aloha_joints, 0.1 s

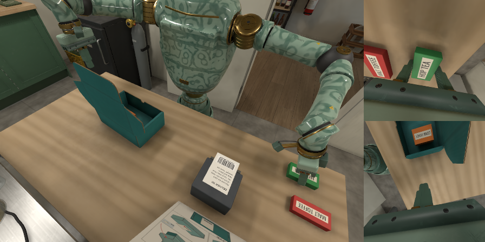R joints 108 52 -82 102 144 -121 8, 492 -247 202, 1 12 -99, 100 -9 -1, 0. L joints 65 87 -70 94 96 -94 -51, 404 618 18, 1 33 -94, -100 1 0, 54. Torso joints 282. Base. Camera 829 379 550, -58 -33 -74, -52 86 2
[1.143, 1.521, -1.219, 1.635, 1.675, -1.643, -0.896, 0.49, 1.892, 0.911, -1.430, 1.772, 2.515, -2.109, 0.139, 0.00, 0.282, 0.000, 0.000, 0.000]

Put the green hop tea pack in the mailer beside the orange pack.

[1.158, 1.535, -1.202, 1.662, 1.702, -1.690, -0.874, 0.45, 1.892, 0.913, -1.429, 1.774, 2.515, -2.109, 0.139, 0.00, 0.282, 0.000, 0.000, 0.000]
